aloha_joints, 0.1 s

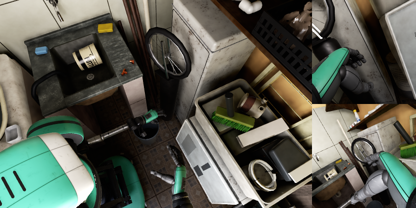R joints 32 40 -12 124 -75 58 -155, 406 -38 1087, -37 85 -38, 82 49 29, 96, tips 15 -12 123, 21 106 124, 4 106 125, -13 107 122, -28 104 102. L joints -2 3 6 90 14 -7 3, 541 276 655, 59 -8 -80, -79 -25 -55, 57, tips 15 -11 124, 21 -83 125, 4 -83 125, -12 -83 121, -27 -86 109. Torso joints 215. Camera 356 -141 1820, 15 41 -90, 92 -38 -2
[-0.039, 0.059, 0.113, 1.577, 0.248, -0.131, 0.056, 0.59, 0.015, -0.011, 0.124, 0.021, -0.083, 0.125, 0.004, -0.083, 0.125, -0.012, -0.083, 0.121, -0.027, -0.086, 0.109, 0.553, 0.700, -0.207, 2.165, -1.305, 1.015, -2.707, 1.00, 0.015, -0.012, 0.123, 0.021, 0.106, 0.124, 0.004, 0.106, 0.125, -0.013, 0.107, 0.122, -0.028, 0.104, 0.102, 0.215]

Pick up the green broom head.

[0.012, 0.051, 0.127, 1.694, 0.244, -0.296, 0.071, 0.59, 0.015, -0.010, 0.124, 0.021, -0.083, 0.125, 0.004, -0.083, 0.125, -0.012, -0.083, 0.121, -0.027, -0.085, 0.109, 0.554, 0.700, -0.207, 2.164, -1.305, 1.015, -2.706, 1.00, 0.015, -0.012, 0.123, 0.021, 0.106, 0.124, 0.004, 0.106, 0.125, -0.013, 0.107, 0.122, -0.028, 0.104, 0.102, 0.215]
